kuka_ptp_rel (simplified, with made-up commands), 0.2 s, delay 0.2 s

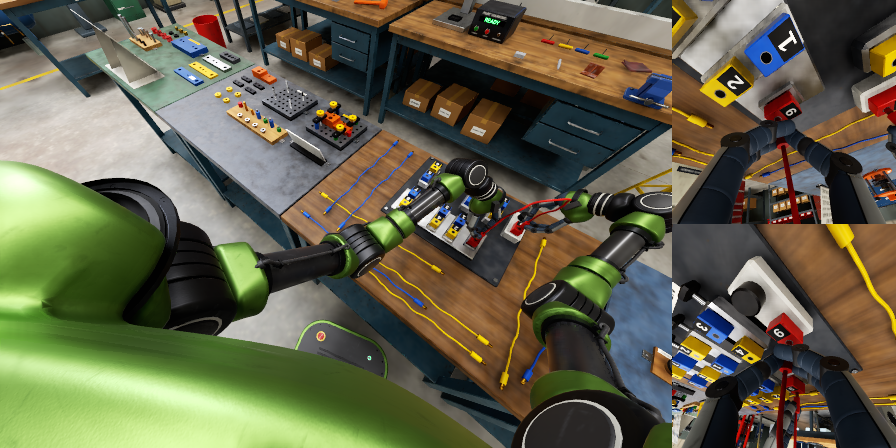R joints 31 46 59 55 -95 133, 671 -414 101, -8 43 -90, -82 -54 -19, 0, tips 0 -9 144, 12 -2 143, -12 14 146. L joints -35 43 64 39 -67 162, 579 -273 101, -25 -36 -90, 53 -83 18, 0, tips 0 9 145, 12 3 143, -12 -13 146. Torso joints 589. Base. Head 22 59. Camera 98 22 718, 47 19 -86, 37 -93 0

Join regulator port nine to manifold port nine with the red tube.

R: PTP_REL {A1 0.00, A2 0.04, A3 -0.10, A4 0.00, A5 0.02, A6 -0.03}
R: SET_thumb({thumb_x 0.0, thumb_y 5.0, thumb_z -2.9})
R: SET_index({index_x 0.0, index_y -3.5, index_z -1.9})
R: SET_middle({middle_x 0.0, middle_y -3.2, middle_z -2.2})
L: PTP_REL {A1 0.06, A2 0.06, A3 -0.20, A4 0.07, A5 0.06, A6 -0.14}
L: GRIP(0.1)
L: SET_thumb({thumb_x 0.0, thumb_y -7.0, thumb_z -4.2})
L: SET_index({index_x 0.0, index_y 4.4, index_z -2.8})
L: SET_middle({middle_x 0.0, middle_y 4.0, middle_z -2.0})
